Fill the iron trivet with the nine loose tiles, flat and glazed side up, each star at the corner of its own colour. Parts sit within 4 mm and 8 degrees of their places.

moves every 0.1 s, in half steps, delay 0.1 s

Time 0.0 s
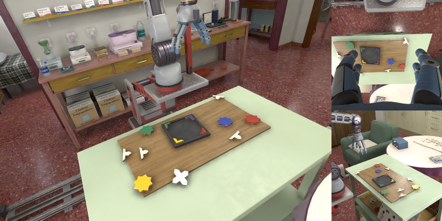C534 R519557449500600500589500545126t518426647i518574647m482574647r482426647e479478533

hold
B500495500
B500483500
B500471500
B500467500
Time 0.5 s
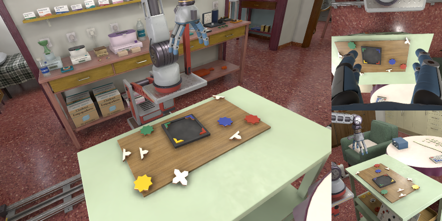C534 R513557446500600500589500545126t518426647i518574647m482574647r482426647e473478530

B500475500
hold
hold
hold
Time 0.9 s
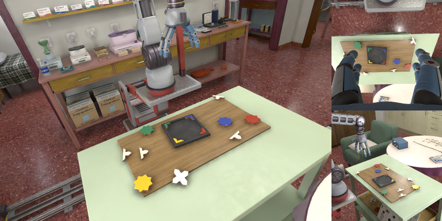C534 R507557443500600500589500545126t518426647i518574647m482574647r482426647e467478527

hold
hold
hold
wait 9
R510508494t500503500i500498500m500498500r500502500
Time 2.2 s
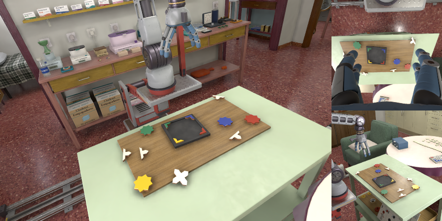C534 R507557444500600500589500545126t518426647i518574647m482574647r482426647e467478527

R524516489499498498500t500506500i500494500m500494500r500506500
R539526480t500509500i500491500m500491500r500509500
R552536475500496500500t500510500i500489500m500489500r500511500
R566548467t500509500i500489500m500489500r500511500
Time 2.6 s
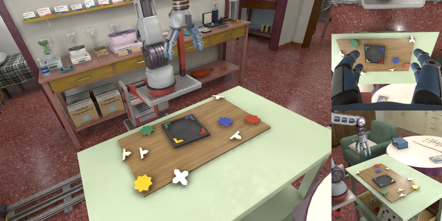C534 R514562440500600500589500546116t518434647i518566647m482566647r482434647e470476519

R575554462500496500500t500507500i500489500m500489500r500511500
R580560459499494498500t500505500i500489500m500489500r500511500
R582560458499494498500t500505500i500489500m500489500r500511500
R580562459499494498500t500506499i500489499m500489499r500511499
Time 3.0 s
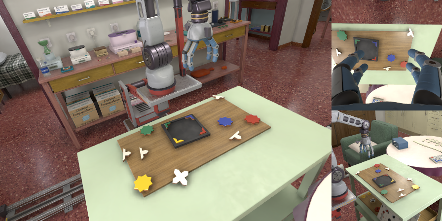C534 R530574433500600500587500550094t518443647i518553647m482553647r482447647e481475501

R580564459t500508500i500489495m500489495r500511495
R579564462499496498500t500508500i500489491m500489491r500511491
R578564460499494498500t500509499i500489487m500489487r500511487
R577566461499494498500t500509495i500496493m500496493r500504493
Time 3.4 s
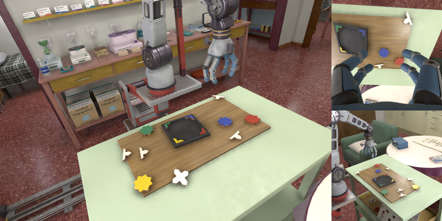C534 R548587424500600500585500553070t518452647i518538641m482538641r482462641e496478484

R575570462500496500500t500509491i500497493m500497493r500504493
R572572464500496500500t500509489i500498495m500498495r500502495
R570574465499496498500t500505493i500497496m500497496r500503496
R563574469499496498500t500503495
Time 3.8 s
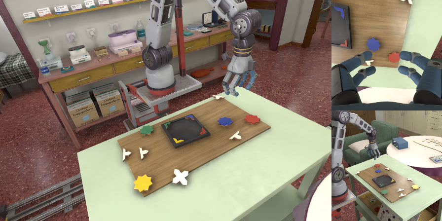C534 R564603416499600500583501556053t518464637i518533632m482533632r482468632e513486469

R551572473t500502496
R538564481499498498500t500503497i500499499m500499499r500501499
R525554488t500502501i500495498m500495498r500505498
R512536493t500500501i500500499m500500499r500499500
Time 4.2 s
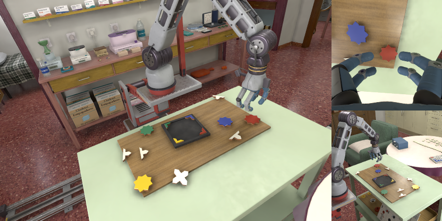C534 R574618411499600500582500557048t518467632i518532630m482532630r482469630e523494461

R505522497t500500499i500500501m500500501r500500501
R500510500t500501497i500502501m500502501r500498501
hold
Ri500501500m500501500r500499500
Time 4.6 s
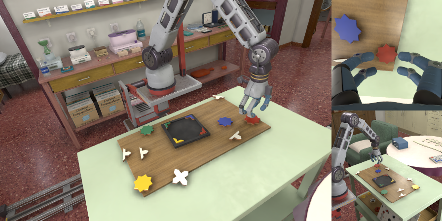C534 R575622410500600500582500557047t518468631i518531630m482531630r482469631e525495459

hold
R500500500
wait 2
R500512500
R500526500
R500532500
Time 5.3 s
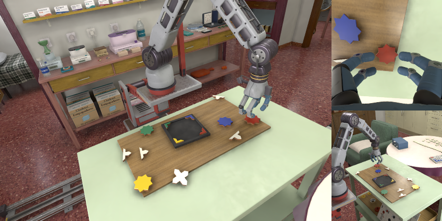C534 R575624410500600500582500557047t518468631i518532630m482532630r482468631e526497458

R502530499500502500500
R502526499
R500522500
R500514500
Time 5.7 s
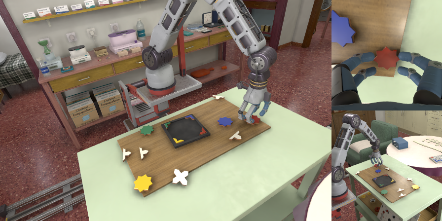C534 R575630410500600500582500557047t518468631i518532630m482532630r482468631e528499456

R500510500t500501500i500498500m500498500r500502500
R500506500t500504500i500495500m500495500r500505500
R500504500
Rt500504500i500495500m500495500r500505500
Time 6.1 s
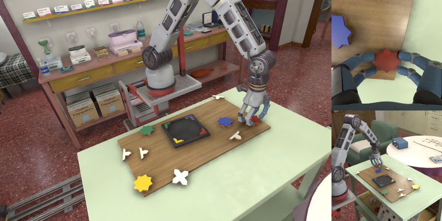C534 R575632410500600500582500557043t518470631i518529630m482529630r482471631e529500456

Rt500503500i500495500m500495500r500505500
Rt500502499i500496499m500496499r500504499
Rt500504499i500494498m500494498r500506498
hold
Ri500495498m500495498r500505498
hold
R498494501
R498482501t500504498i500494497m500493497r500506497
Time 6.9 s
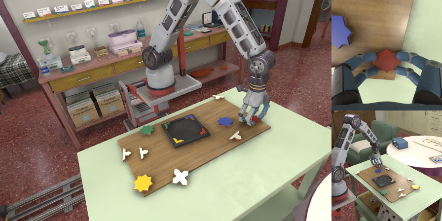C534 R575631410500600500582500557039t518472631i518527631m482527631r482473631e529500456

R493466499500498500500t500505498i500493497r500507497
R480458497500494500500i500492497m500492497r500508497
R451460491500486500500t500506497i500491496m500491496r500509496
R424466488500480500500
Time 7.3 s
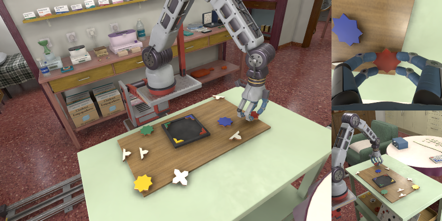C534 R570624410500600500579500561039t518472631i518527630m482527631r482473631e523495459

R406476484500476500500t500507497i500489496m500489496r500511496
R399486484500474500500
R396496483501472502500
R395498481499472503500
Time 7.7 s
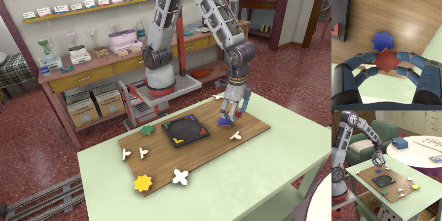C534 R549620406501600500566499575039t518472631i518527630m482527631r482473631e510489460

R395502481498474501500
R398506482500474500500
R403510484501476502500
R411512486499478503500
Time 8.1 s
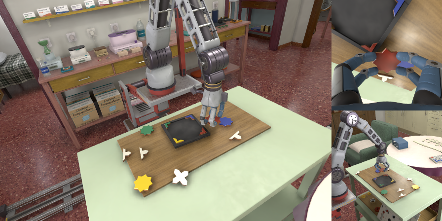C534 R527621402501600501551499586039t518472631i518527630m482527631r482473631e500487458

R429512488498482501500
R447514491500488500500
R465514495501494502500
R482512496
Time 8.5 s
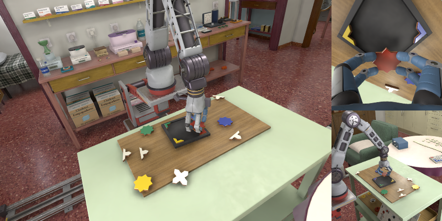C534 R514624400501600501542499591039t518472631i518527630m482527631r482473631e495487456

R493506499498498501500
hold
R500500500
hold
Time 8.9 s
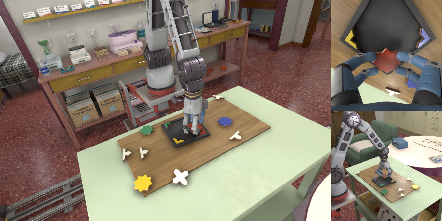C534 R513625400500600500541500591039t518472631i518527630m482527631r482473631e495487455

hold
hold
R501504502
R502510503
R501514502
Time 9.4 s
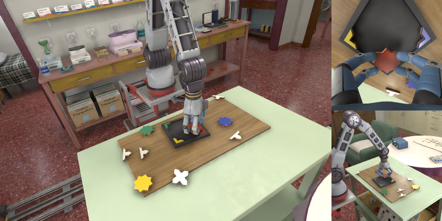C534 R514626400500600500541500591039t518472631i518527630m482527631r482473631e496488455

R500512500
R500510500
R500510500t500505498i500492497m500492497r500508497
R500510500t500502499i500497499m500497499r500503499
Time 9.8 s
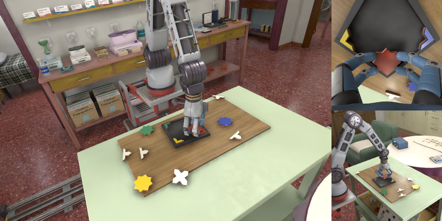C534 R514629400500600500541500591039t518472631i518527630m482527631r482473631e496489453

R500506500t500499500i500501500m500501500r500499500
R500502500
Rt500498500i500502500m500502500r500498500
Ri500502500m500502500r500498500
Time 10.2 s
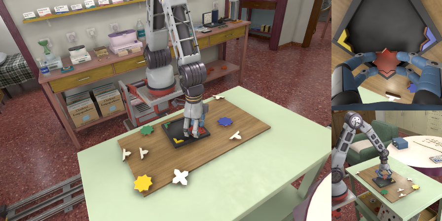C534 R514630400500600500541500591043t518470631i518529630m482529631r482471631e497489452

Rr500498500
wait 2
R500492500
R503482501t500499500i500501500m500501500r500499500
R514474504t500498500i500502500m500502500r500498500
R528472509500496500500
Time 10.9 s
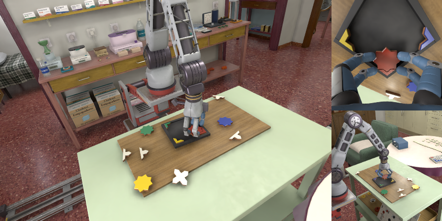C534 R514627400500600500541500591044t518470631i518530630m482530631r482470631e496488455

R548474516500492500500i500502500m500502500
R565478521500492500500
R579486526502490499500
R585492528502488499500
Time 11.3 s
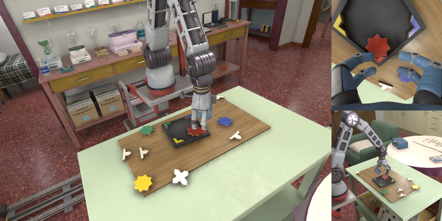C534 R525622404500600500536500593047t518468631i518532630m482532631r482468631e501486460

R582500527500488500500
R573506523500490500500
R557512518502494499500
R542514513502496499500
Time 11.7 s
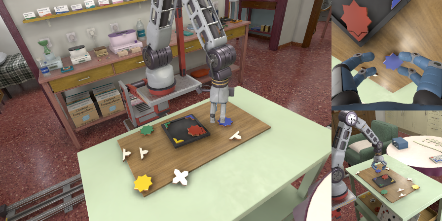C534 R542622410499600500529500596048t518468631i518532630m482532631r482468631e509488461

R525512507
R512512505
R504508502
hold
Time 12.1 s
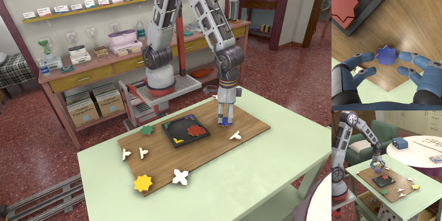C534 R547625411500600500528500596048t518468631i518532630m482532631r482468631e511489460

hold
hold
hold
R499514498
R499528498500498500500
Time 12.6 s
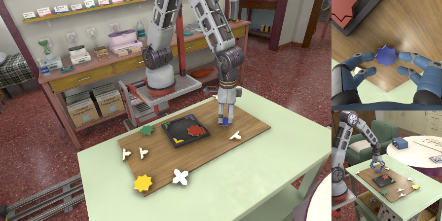C534 R547626411500600500528500596048t518468631i518532630m482532631r482468631e512490459

R500530500
R500520500
R500514500
R500510500t500501500i500498500m500498500r500502500
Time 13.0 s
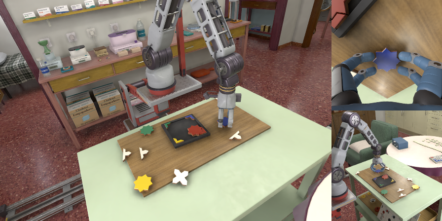C534 R547631411500600501527499596048t518468631i518532630m482532631r482468631e514492456

R500506500t500504500i500495500m500495500r500505500
R500504500
Ri500495500m500495500r500505500
Rt500505500i500498500m500498500r500501500
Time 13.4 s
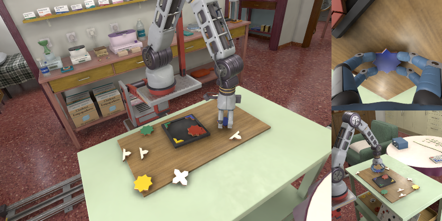C534 R547632411500600500527500596039t518472631i518528631m482528631r482473631e514492456

Rt500503499i500496499m500496499r500504499
Rt500504499i500494498m500494498r500506498
hold
Rt500503498
R500500500i500494498m500494498r500506498
R500492500
R498482501t500505498i500492497m500492497r500508497
R494466501i500491497m500491497
R482454501500502500500t500506498i500490496m500490496r500509496
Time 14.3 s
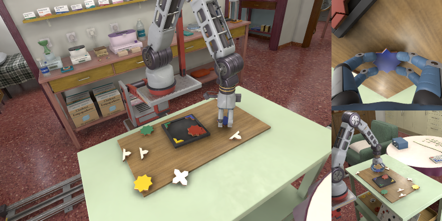C534 R546629411500600501527499596039t518472630i518528630m482527631r482473631e512490458

R453454506500506500500r500510496
R425464510500510500500t500507498i500489496m500489496r500511496
R406480512500512500500
R399494512500512500500
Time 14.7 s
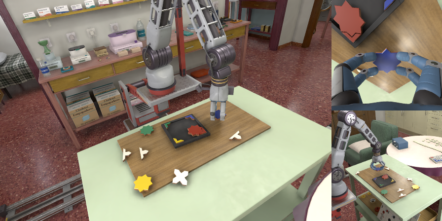C534 R535620413500600500532500595039t518472631i518527631m482527631r482473631e502484465

R400504511498510501500
R409510510499510503500
R427516509501508502500
R446518506500506500500
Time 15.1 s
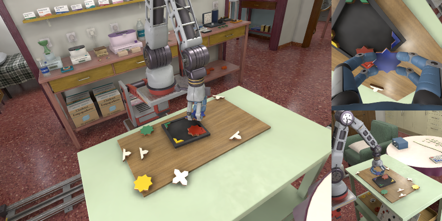C534 R514622415500600500539500592039t518472631i518527631m482527631r482473631e493482467

R467516503
R483512503
R494508501
hold
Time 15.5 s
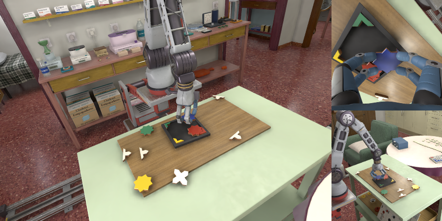C534 R508625416501600500541500591039t518472631i518527631m482527631r482473631e492483465

hold
hold
hold
R500506500
R498510501
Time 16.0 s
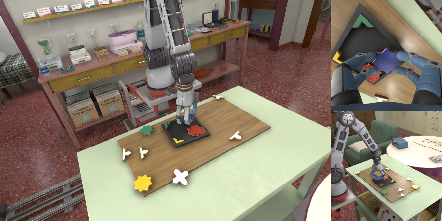C534 R508625416500600500541500591039t518472631i518527631m482527631r482473631e492483464

R499512503
R501510502
R500510500
R500508500t500505498i500492497m500492497r500508497
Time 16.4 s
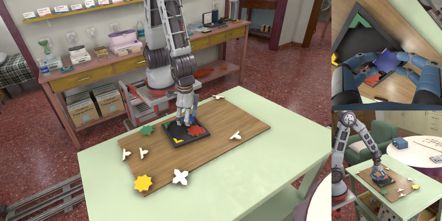C534 R508628416500600500541500591039t518472631i518527631m482527631r482473631e493484462

R500506500t500502499i500497499m500497499r500503499
R500504500t500499500i500501500m500501500r500499500
hold
Rt500498500i500502500m500502500r500498500
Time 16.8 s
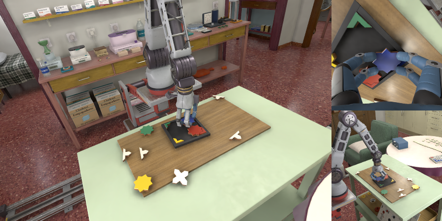C534 R508629416500600500541500591040t518472631i518528631m482528631r482473631e493484461

Rt500498500i500502500m500502500r500497500
Rr500498500
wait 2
R500490500
R495480498501502502500t500499500i500501500m500501500r500499500
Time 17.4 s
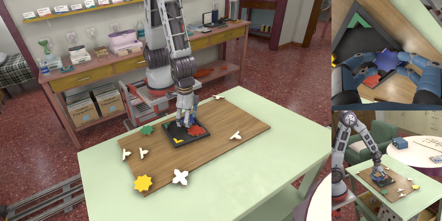C534 R508629416500600500541500591044t518470631i518530631m482530631r482470631e493484462

R477472497501510502500t500498500i500502500m500502500r500498500
R456472495500518500500
R430474494500526500500
R409482490500534500500m500501500
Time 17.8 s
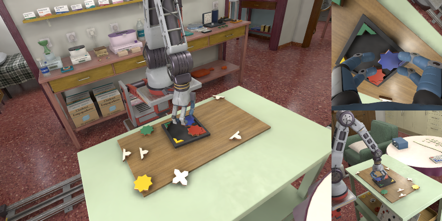C534 R501623415500600500549500587047t518468631i518531631m482531631r482469631e487481467

R397490489500538500500
R395496489500540500500
R397502489501538502500
R405506490499534503500
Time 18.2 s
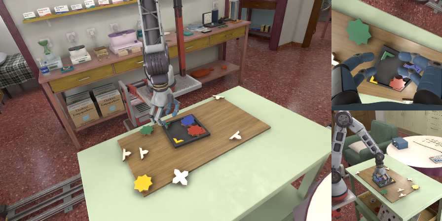C534 R479621413501600500572499569047t518468631i518531631m482532631r482468631e478481467

R422510492499526503500
R441514494501520502500
R463516496501512502500
R480512497
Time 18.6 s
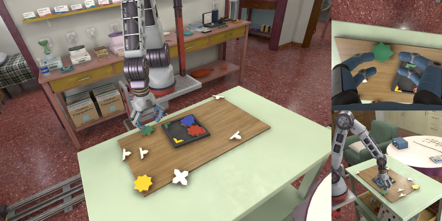C534 R464623411500600501583499555047t518468631i518531631m482532631r482468631e472483463

R493508499
hold
hold
hold
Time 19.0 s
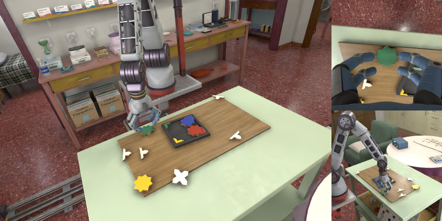C534 R462625411500600500584500555047t518468631i518531631m482532631r482468631e472483462

hold
R502514499
R503528501
R501530502
R501520502
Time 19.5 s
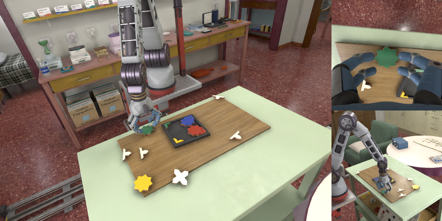C534 R463629411500600500584500555047t518468631i518531631m482532631r482468631e471485458

R500514500
R500510500t500501500i500498500m500498500r500502500
R500508500t500504500i500495500m500495500r500505500
R500504500
